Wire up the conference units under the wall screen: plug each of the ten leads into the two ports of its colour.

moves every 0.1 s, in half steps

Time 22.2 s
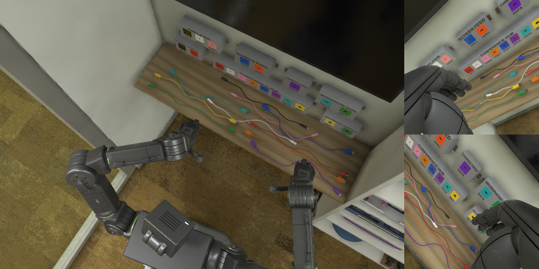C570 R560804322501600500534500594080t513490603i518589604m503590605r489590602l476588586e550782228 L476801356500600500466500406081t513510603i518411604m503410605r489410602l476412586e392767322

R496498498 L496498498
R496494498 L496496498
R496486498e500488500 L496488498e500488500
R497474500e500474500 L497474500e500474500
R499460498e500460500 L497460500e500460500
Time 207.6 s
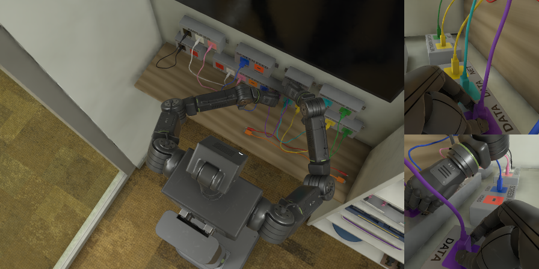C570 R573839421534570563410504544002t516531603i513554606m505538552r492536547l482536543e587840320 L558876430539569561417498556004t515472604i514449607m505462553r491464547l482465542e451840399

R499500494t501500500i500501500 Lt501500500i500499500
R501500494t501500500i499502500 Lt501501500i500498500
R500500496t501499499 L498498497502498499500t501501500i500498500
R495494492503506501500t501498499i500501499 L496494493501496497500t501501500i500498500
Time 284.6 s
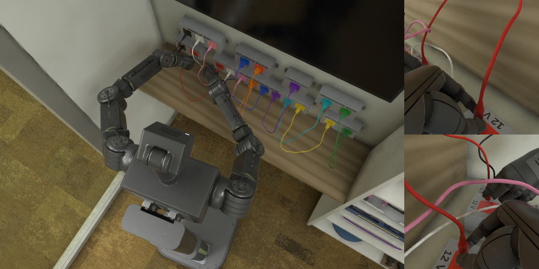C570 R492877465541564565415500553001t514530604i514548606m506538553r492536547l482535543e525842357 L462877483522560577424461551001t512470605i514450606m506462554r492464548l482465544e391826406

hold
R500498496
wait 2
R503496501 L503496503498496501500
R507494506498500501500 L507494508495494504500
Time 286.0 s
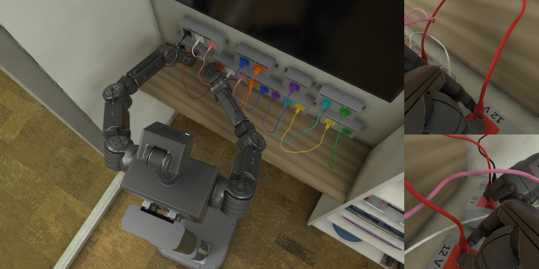C570 R494877467541565564415500553001t514530604i514548606m506538553r492536547l482535543e526837360 L464877486514564575422461549001t512470605i514450606m506462554r492464548l482465544e396824408

R506498504 L506498504
R507498506 L509498505
R509500505 L509498505
Lt501490497i501511497
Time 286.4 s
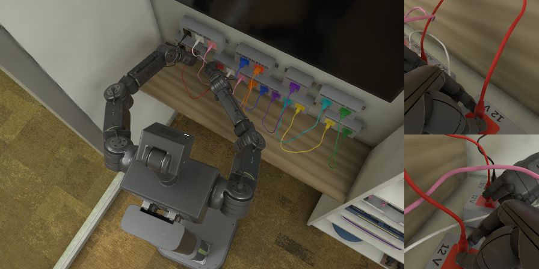C570 R494876468540565564415500553001t515530604i514548606m506538553r492536547l482535543e526836361 L464877487514564575422461549001t513470605i514450606m506462554r492464548l482465544e398824409

R505500502 Lt500488496i501512496
Lt500487495i501513495r500500499
Lt501485495i502515495m500500499l500500499
Rt499515494 Lt501484494i502516494
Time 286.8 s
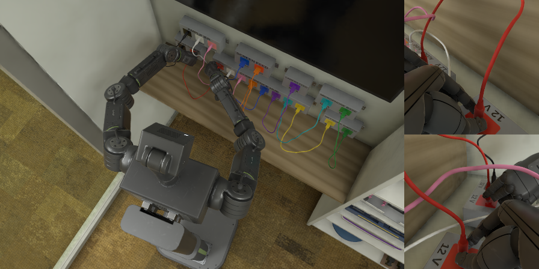C570 R494876468540565564415500553001t515530604i514548606m506538553r492536547l482535543e525836361 L465877487514564575422461549000t514469605i514450606m506462554r492464548l482465543e399824409

Lt501483494
Li502517493
Rt499517493i502482492 Lt501481493i504519492
R510500503t501525488i504474487r499500501 L504498505t502473487i505527486
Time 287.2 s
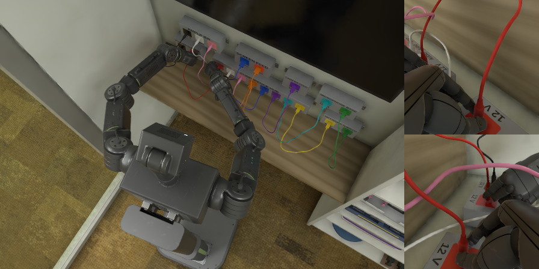C570 R494876468540565564415500553001t515530604i516548606m506538553r492536547l482535543e526836361 L465877487514564575422461549000t514469605i513451606m506462553r492464547l481465543e399824409

R512502504t501527487i502473485e505490507 L506498508t502472486i506528485
R514502507t502527487i500473485e505484511 L511498515
R519502514t504526487e502480516 L515500520t502472486
R519502514e499484513 L515500520
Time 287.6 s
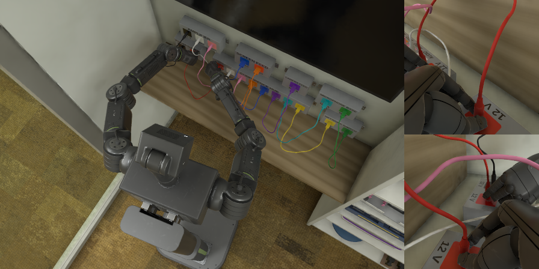C570 R495876469540565564415500553000t513531604i514548606m506538553r491536548l482535543e526835362 L465877488514565575422461549000t515468604i513451606m506462553r492464547l481465543e401824409

R516504513e499488509
R515504511
hold
hold
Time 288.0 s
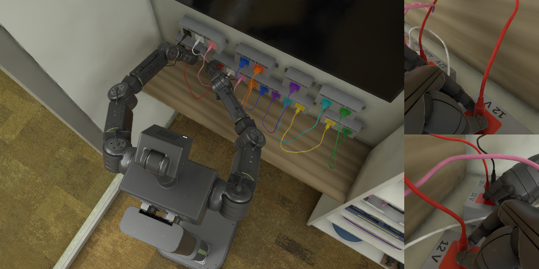C570 R495876469540565564415500553000t515531604i514548606m506538553r491536548l482535543e526834363 L466877488514565575422461549000t515468604i513451606m506462553r492464547l481465543e403824410

hold
hold
hold
R513506505503502497500t501528485i506470483r500500499 L506500510500500500500t501470484i506531483
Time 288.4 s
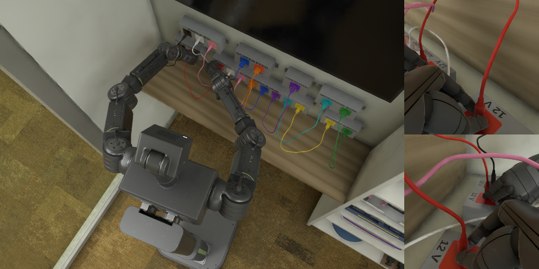C570 R495876469540565564415500553000t515531604i514548606m506538553r491536548l482535543e527834363 L466877488514565575422461549000t516468605i513451606m506462553r492464547l481465543e403824410

R512508504507502495500t501529484i506469482 L506498508498500501500t502469483i507531482
R515508509 L510500513
R521508515 L513500516
R522506517502500499500e499480513 L514500518
